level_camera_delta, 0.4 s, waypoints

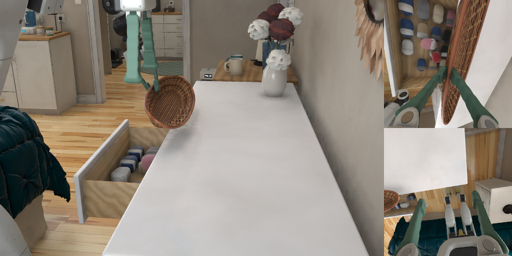R -102 162 803, 0 100 0, -13 0 -99, 124. L -146 362 1436, 35 94 -4, 93 -35 -11, 7. Camera 1331, 0 34 94, 100 1 0

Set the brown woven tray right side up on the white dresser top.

R500499500500500500500 L644557485494501448493
